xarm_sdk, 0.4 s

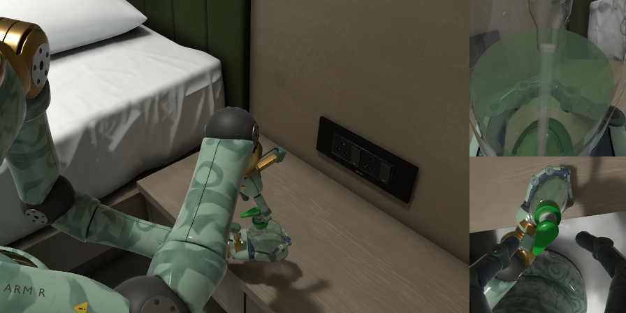R 424 174 185, 17 26 -95, 63 -77 -10, 37, tips 0 -24 96, 0 24 97. L 479 206 82, 98 6 18, 11 -96 -26, 0, tips 0 5 94, 0 -2 93. Camera 442 -363 685, -7 80 -60, 100 8 -1
right.set_servo_cartesian([424.1, 174.1, 184.8, -173.9, -17.3, 37.6])
right.set_gripper_position(381)
right.move_thumb(0.0, -24.5, 95.9)
right.move_index(0.0, 23.8, 96.7)
left.set_servo_cartesian([478.7, 206.1, 82.0, -55.7, -71.3, -119.4])
left.set_gripper_position(0)
left.move_thumb(0.0, 4.9, 93.6)
left.move_index(0.0, -2.3, 93.0)

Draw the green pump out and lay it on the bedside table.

right.set_servo_cartesian([429.6, 182.8, 151.7, -172.0, -16.5, 30.9])
right.set_gripper_position(387)
right.move_index(0.0, 23.9, 96.7)
left.set_servo_cartesian([478.8, 206.2, 82.2, -55.7, -71.4, -119.4])
left.move_thumb(0.0, -18.7, 74.6)
left.move_index(0.0, 25.1, 68.8)
